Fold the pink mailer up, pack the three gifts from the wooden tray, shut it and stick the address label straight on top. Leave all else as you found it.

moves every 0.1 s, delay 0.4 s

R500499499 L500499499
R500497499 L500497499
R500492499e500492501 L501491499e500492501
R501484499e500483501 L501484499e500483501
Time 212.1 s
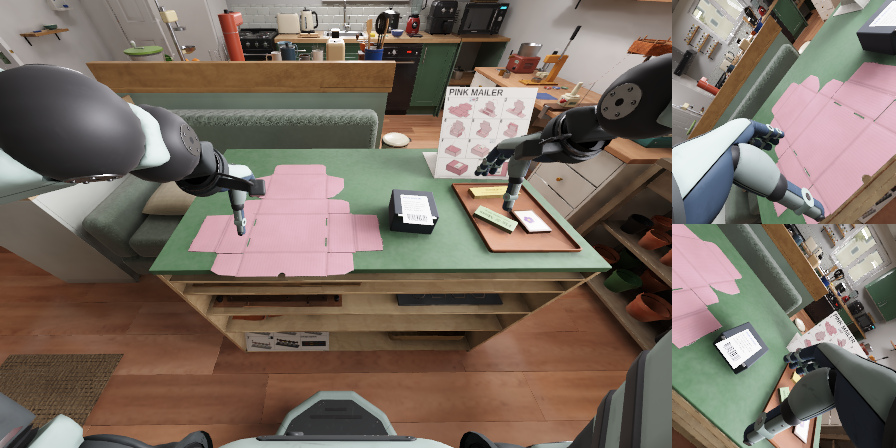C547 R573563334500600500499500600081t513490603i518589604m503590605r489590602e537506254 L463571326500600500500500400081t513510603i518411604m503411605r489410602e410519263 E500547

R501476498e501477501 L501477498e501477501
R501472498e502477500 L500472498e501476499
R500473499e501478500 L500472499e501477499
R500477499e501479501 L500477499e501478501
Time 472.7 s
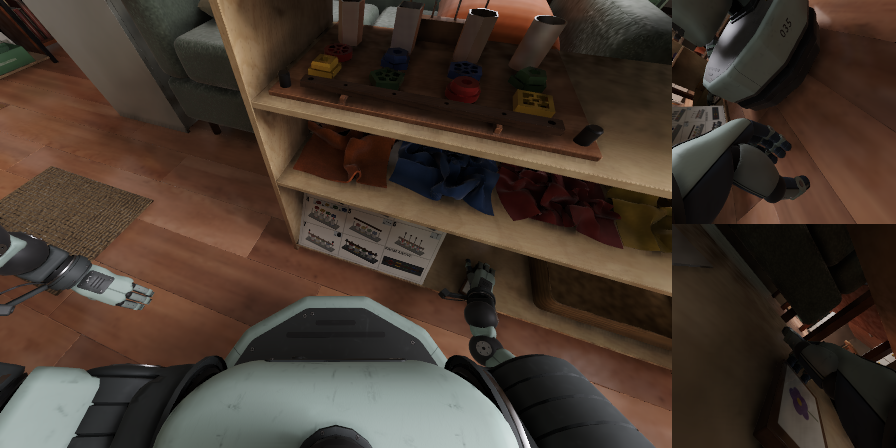C557 R612676311523593530555462574000t554580567i519568588m504570593r489566589e611618218 L387632283483599504405483525036t513485604i517436605m503436605r489436602e392528249 E500557

hold
hold
R499503499
hold
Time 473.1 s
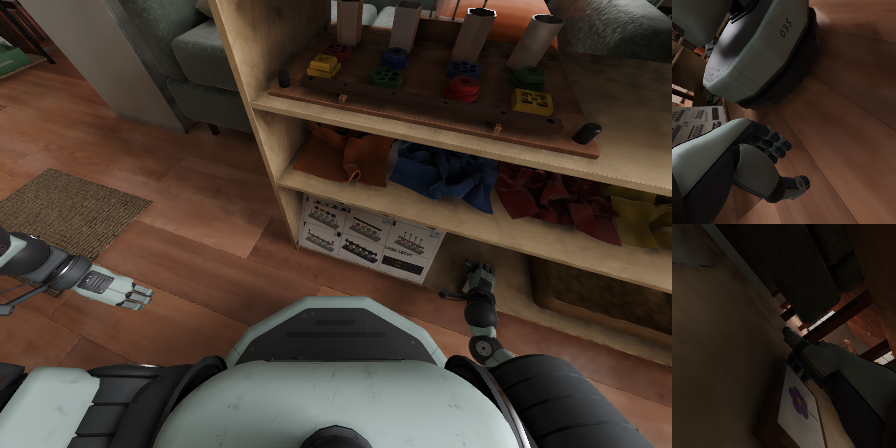C557 R612676311523593530555462574000t554580567i519568588m504570593r489566589e611618218 L387632283483598505405483525036t513485604i517436605m503436605r489436602e392528248 E500557

hold
R501488500500500500500
R503477501
R504470503m501500500
R503473501m500502500
R501482501
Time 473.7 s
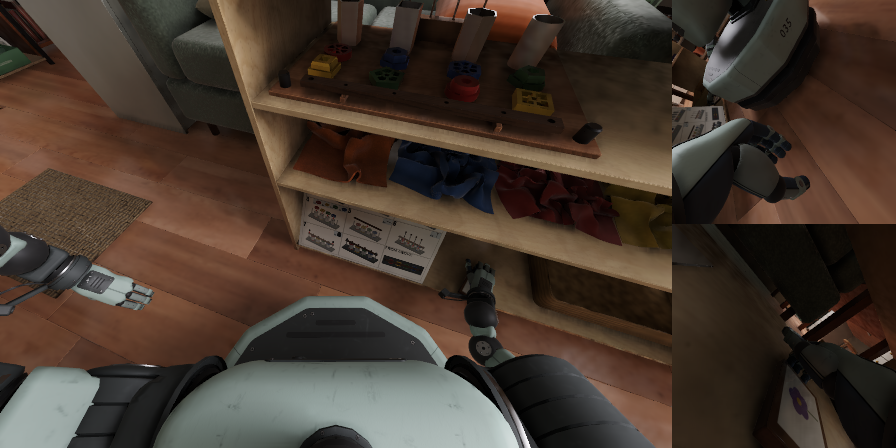C557 R612676311523593530556462574000t554580567i519568588m504571593r489566589e610618217 L387632283483599505405483525036t513485604i517436605m503436605r489436602e391528249 E500557

hold
hold
hold
hold
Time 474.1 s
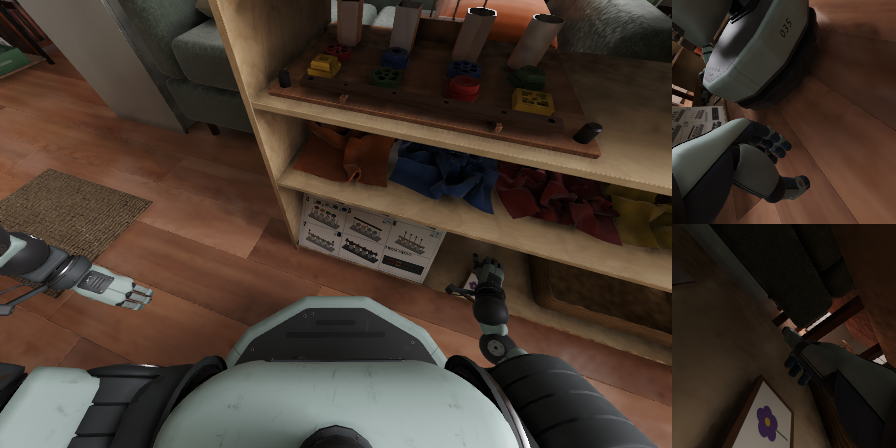C557 R613666312523593530556462574000t554580567i519568588m504569594r489566589e616612218 L387632283483598504405483525036t513485604i517436605m503436605r489436602e391528249 E500557

hold
B498501495
B492502483
B484504465
B478506449
B473508438
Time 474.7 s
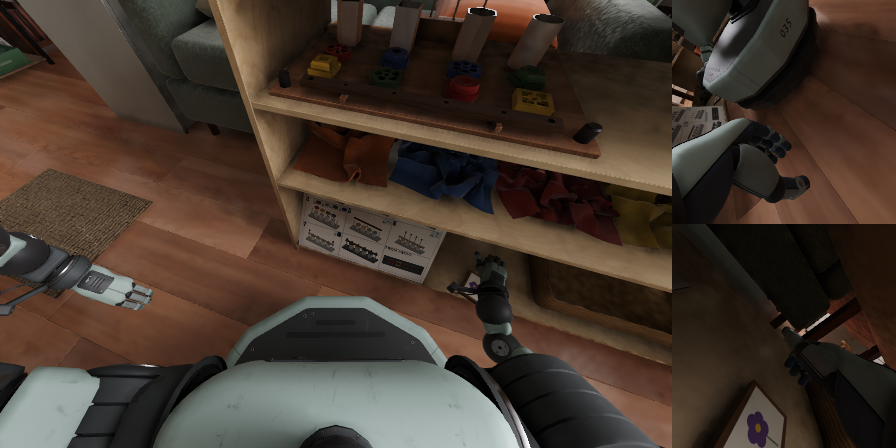C557 R613665312523593530556462574000t554580567i519568588m504570594r489566589e616611218 L386632283483598504405483525036t513485604i517436605m503436605r489436602e391528248 E500557

B472509435
B473508439
B478506449
B485504464
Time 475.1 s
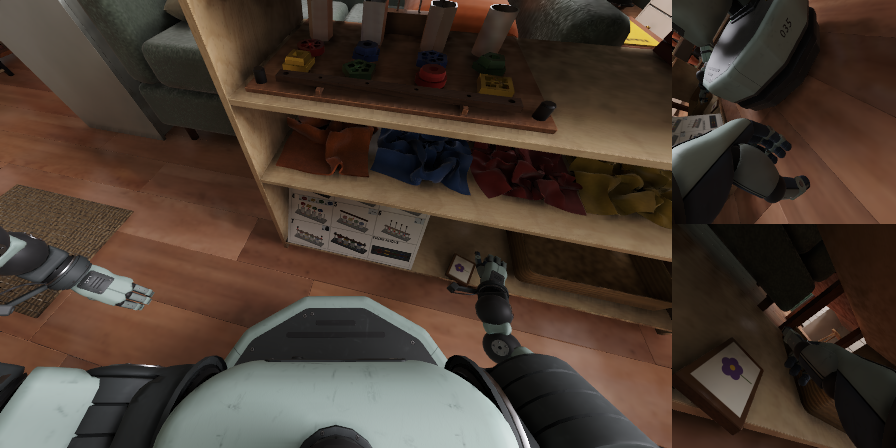C557 R613665312523593530556462574000t554580567i519568588m504570594r489566589e616611222 L386632283483598505405483525036t513485604i517436605m503436605r489436602e391528247 E500557

B493502483
hold
hold
hold
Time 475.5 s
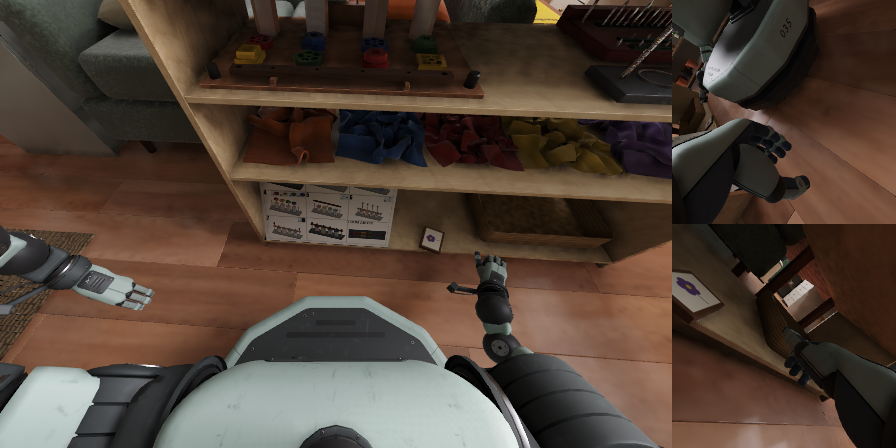C557 R613665312523592530556462574000t554580567i519568588m504570594r489566589e616611220 L386632283483598505405483525036t513485604i517436605m503436605r489436602e391528248 E500557

hold
hold
Rt505494504i500501504m500501500
Rt511473518i499508513m500504504r500502503
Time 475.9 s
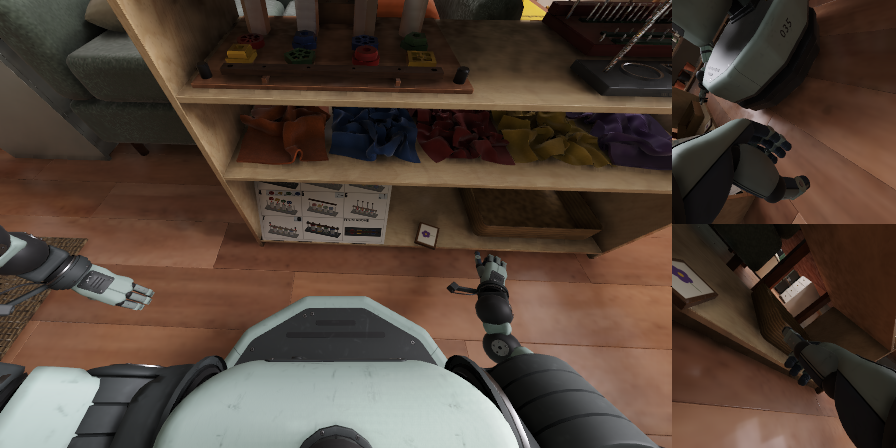C557 R613665312523593530556462574000t554580567i519568588m504570594r489566589e616611218 L386632283483598504405483525036t513485604i517436605m503436605r489436602e391528249 E500557

Rt500446532i499516516m500510508r501510510
Rt471426534i499519510m500515510r501517512
Rt455434522i499510504m500515507r501520510
Rt460459508i499502501r500512504
Rt478477498i500501500r500505501
Rr500503500
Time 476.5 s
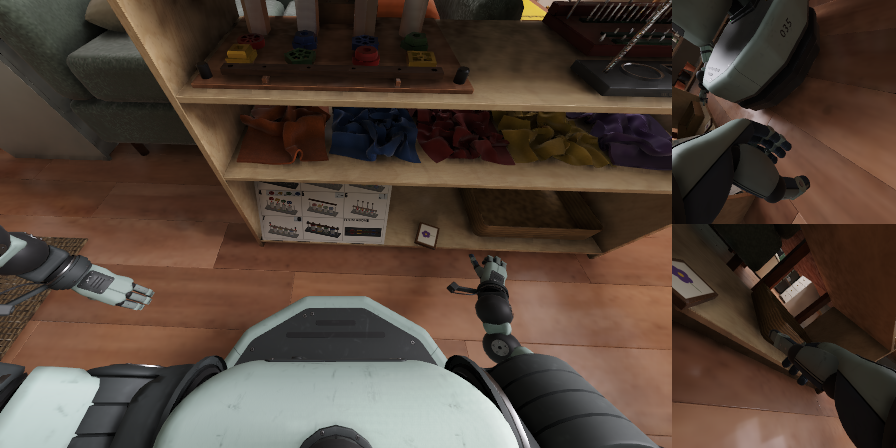C557 R613665312523593530556462574005t563559582i519577601m504575598r489569593e616611218 L386632283483598504405483525036t513485604i517436605m503436605r489436602e391528249 E500557

Rt493494498
hold
hold
R491498503497488499500
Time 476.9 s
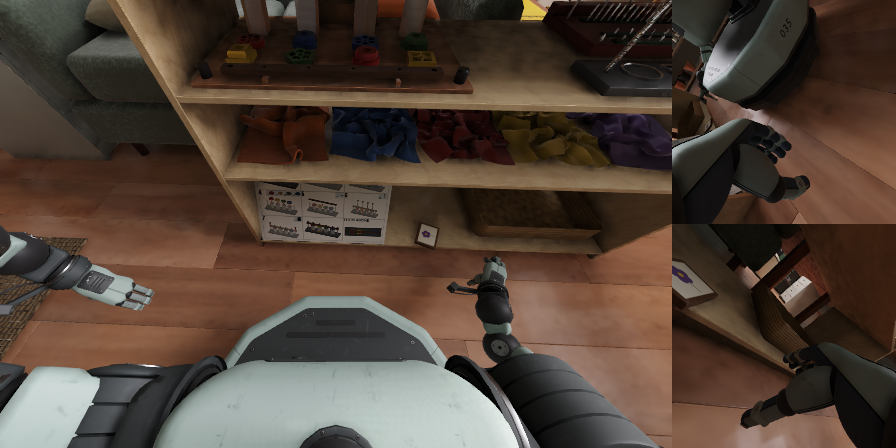C557 R613665312523593530556462574081t519495605i518587605m504589605r489587602e616611218 L386632283483598504405483525036t513485604i517436605m503436605r489436602e391528249 E500557

R481497506494475497500
R476497507493469497500e528450520
R475498506493469497500
R475497506493470497500
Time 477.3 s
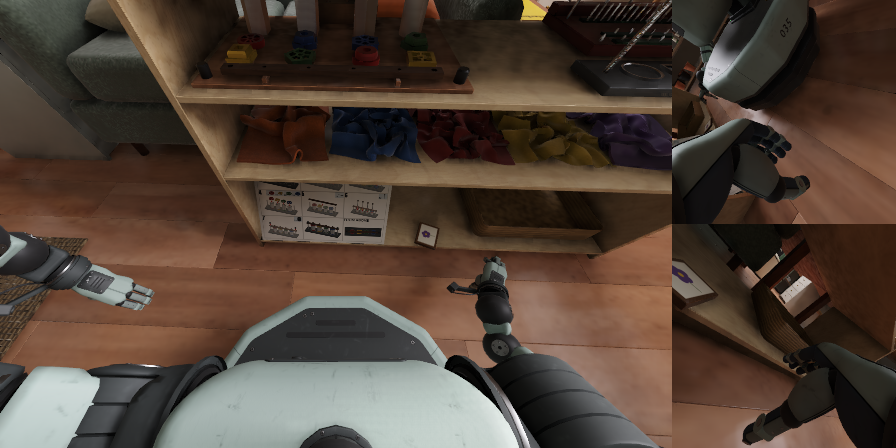C557 R613665312523593530556462574081t513489603i518588605m504590605r489590602e616611218 L386632283483598504405483525036t513485604i517436605m503436605r489436602e391528249 E500557

R474497506492470497500e511468522
R475497507492470498500e505482514
R477497507493470497500
R477497507493469497500
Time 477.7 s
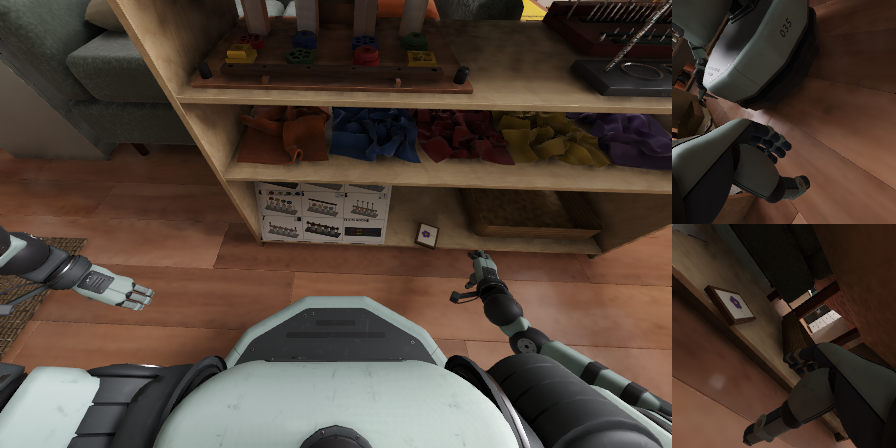C557 R605664315516594530521468592081t512489603i518588605m504590605r489590602e627592225 L386632283483598504405483525036t513485604i517436605m503436605r489436602e391528249 E500557

R476496507493469497500
R477496507493470497500
R477496508493470497500
R477496508493470497500
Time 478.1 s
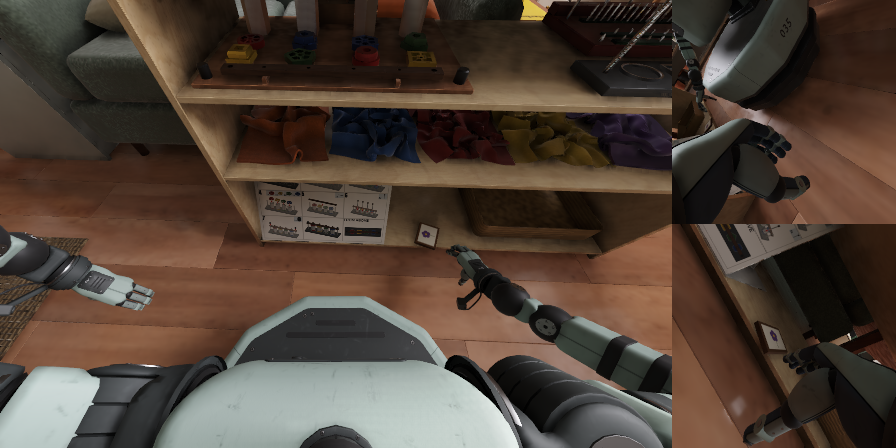C557 R594663318508597524478478595081t512489603i518588605m504590605r489590602e630583233 L386632283483598504405483525036t513485604i517436605m503436605r489436602e391528249 E500557

R476496508493470496500
R476496508493470496500
R477496507493472497500
R486498504495482499500
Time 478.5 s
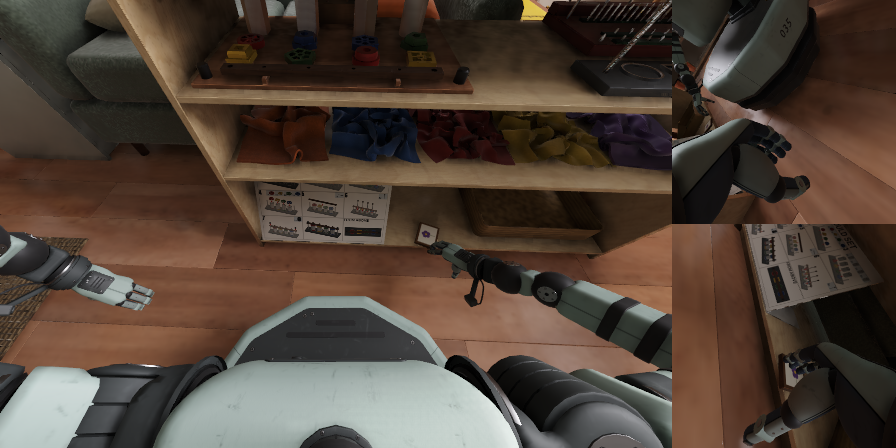C557 R584661320503599517438489578081t512489603i518588605m504590605r489590602e630577246 L386632283483598504405483525036t513485604i517436605m503436605r489436602e391528248 E500557

R495499501
R499500500500499500500
R500499500
hold
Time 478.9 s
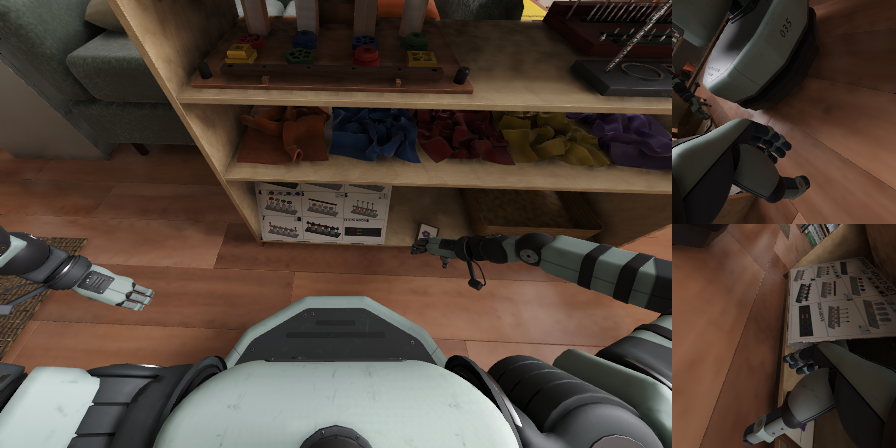C557 R574660323503600508411499545081t512489603i518588605m504590605r489590602e626567266 L386632283483598504405483525036t513485604i517436605m503436605r489436602e391528248 E500557

hold
hold
hold
hold
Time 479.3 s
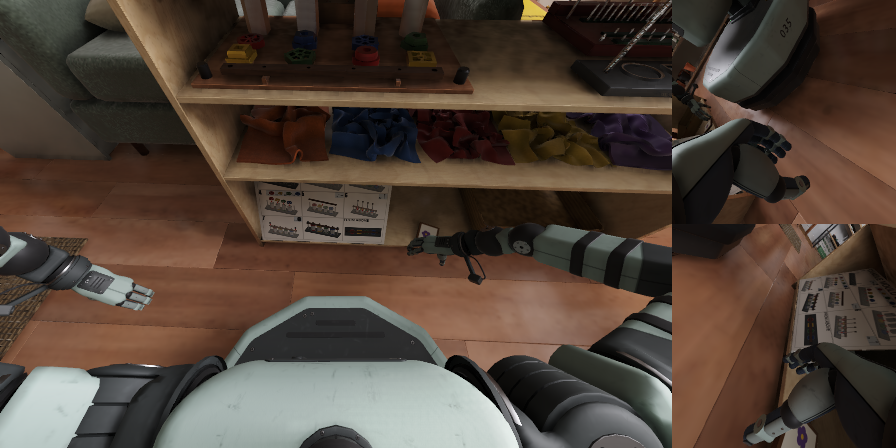C557 R572660324503600506408500539081t512489603i518588605m504590605r489590602e624566269 L386632283483598504405483525036t513485604i517436605m503436605r489436602e391528248 E500557

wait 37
R505506513
R511513527499499500500
R513515532
R512512530499499501500
R511508526
R510506524
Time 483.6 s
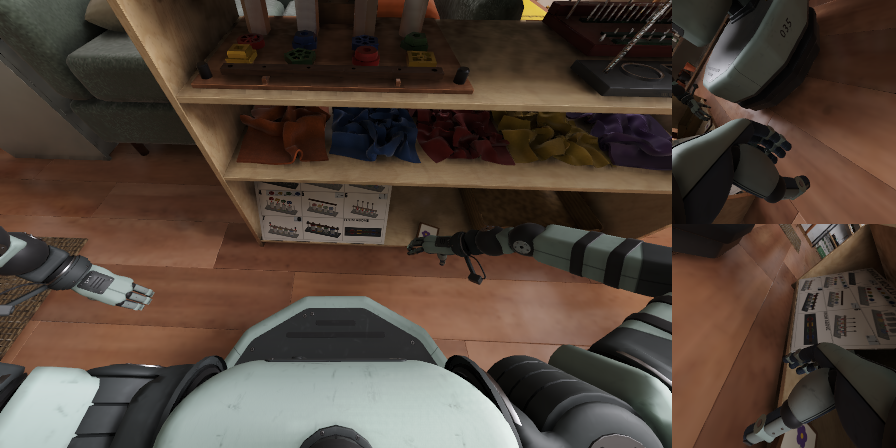C557 R573661325503600507408500540081t512489603i518588605m504590605r489590602e624566271 L386632283483598505405483525036t513485604i517436605m503436605r489436602e391528248 E500557

R509504522
R508505520
R506506515
R504506510
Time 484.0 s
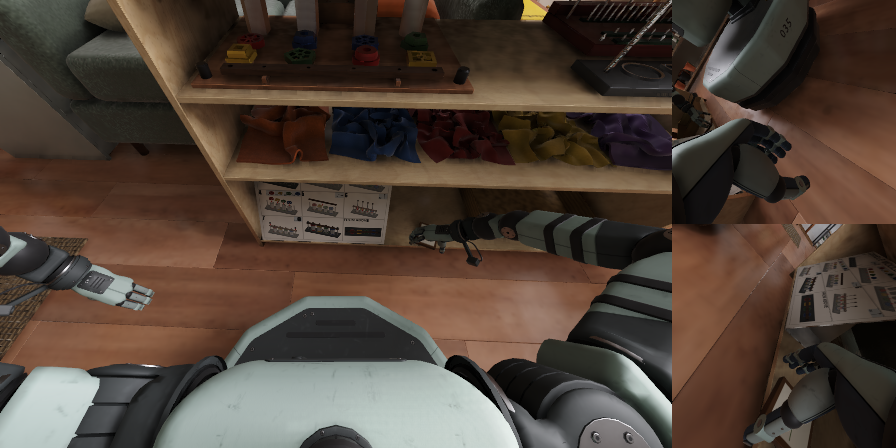C557 R578666338502600505408500538081t512489603i518588605m504590605r489590602e617568282 L386632283483598504405483525036t513485604i517436605m503436605r489436602e391528248 E500557

R502504504
hold
hold
hold
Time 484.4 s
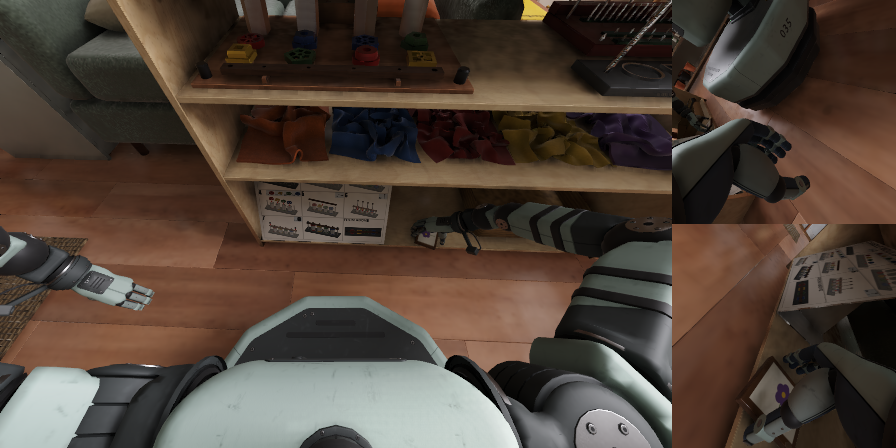C557 R581669346502600505408500538081t512489603i518588605m504590605r489590602e613571287 L387632283483598504405483525036t513485604i517436605m503436605r489436602e391528248 E500557

hold
hold
R501499500
hold
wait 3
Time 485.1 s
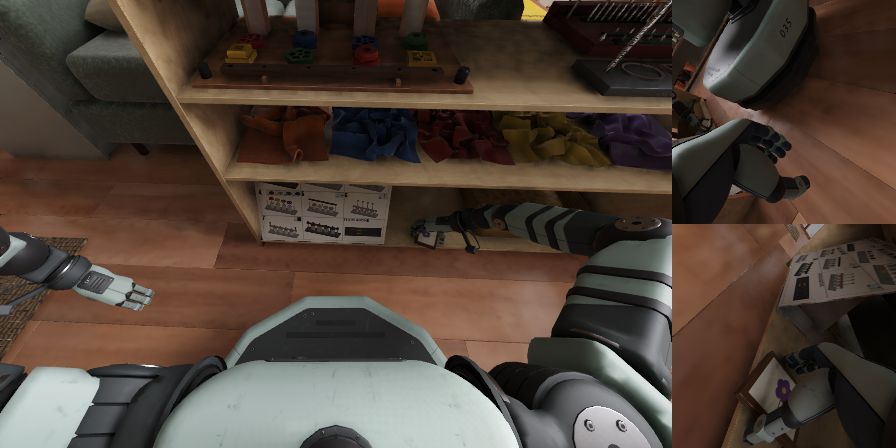C557 R582670347502600505408500538081t512489603i518588605m504590605r489590602e613572288 L386632283483598504405483525036t513485604i517436605m503436605r489436602e391528248 E500557

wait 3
R501500501499500500500
R501501503498500501500
R501501502498500501500
R500500501
hold
hold
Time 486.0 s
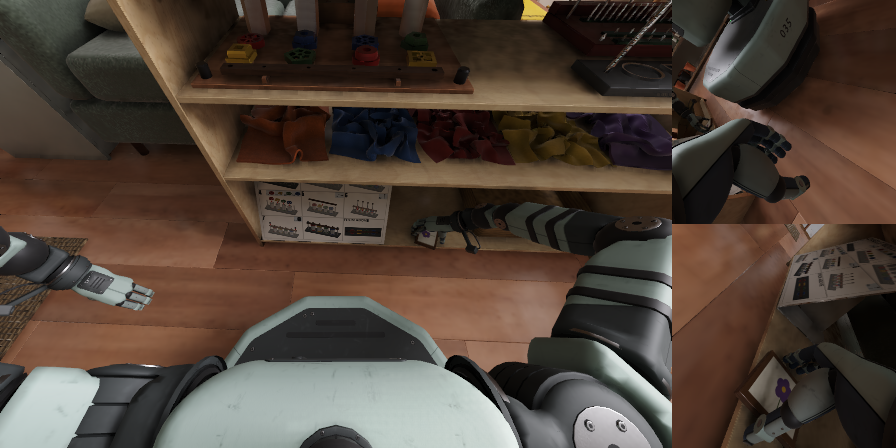C557 R582670347502600504408500538081t512489603i518588605m504590605r489590602e612572288 L386632283483598504405483525036t513485604i517436605m503436605r489436602e391528248 E500557

hold
Rt500504501i500499500m500498500r500499500
Rt500509501i500496500m500495500r500496500
Rt500509501i500496500m500494500r500495500
Rt500507501i500498500m500494501r500495500
Rt500506500i500501499m500494500r500495500
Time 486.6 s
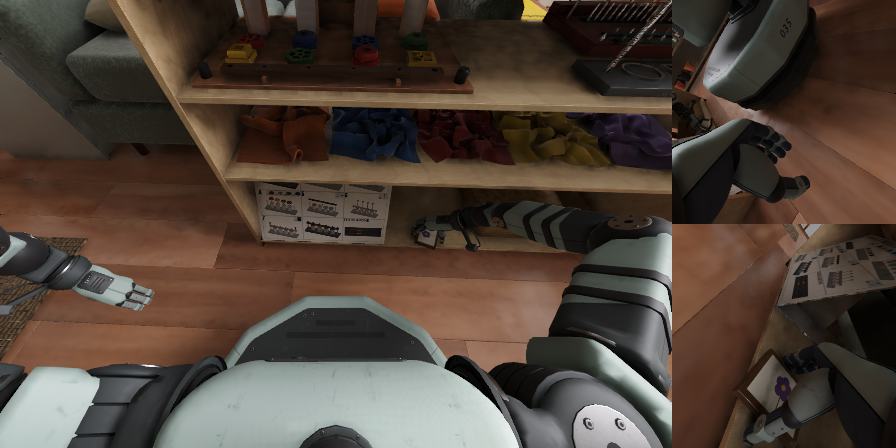C557 R582670348501600503408500538081t512489603i518588605m504590605r489590602e612573289 L386632283483598504405483525036t513485604i517436605m503436605r489436602e391528248 E500557

Rt500501500i500506498m500494500r500495500
Rm500495500r500495500
Rm500495500r500495500
Rt500508501i500502500m500499501r500497500
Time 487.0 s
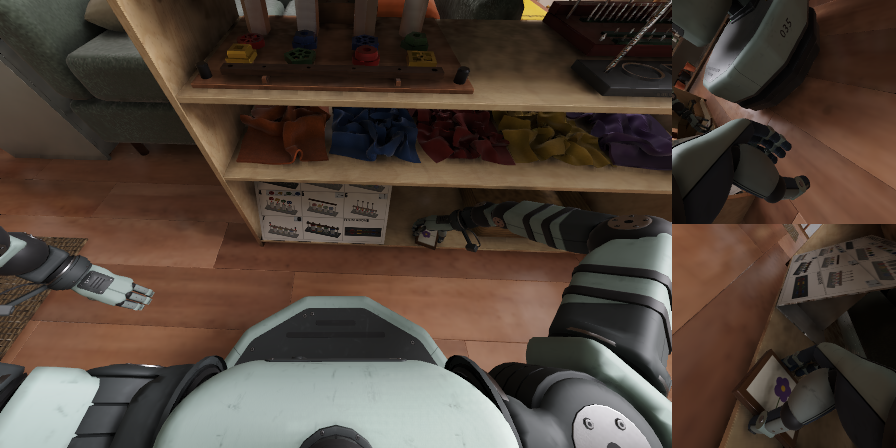C557 R582670348501600503408500538072t513498604i518581607m504584605r489585602e612573289 L386632283483598504405483525036t513485604i517436605m503436605r489436602e391528248 E500557

Rt500518501i500496501m500497500
Rt501527499i500491502m500495500
Ri500490502m500492500r500495500
Rm500490499
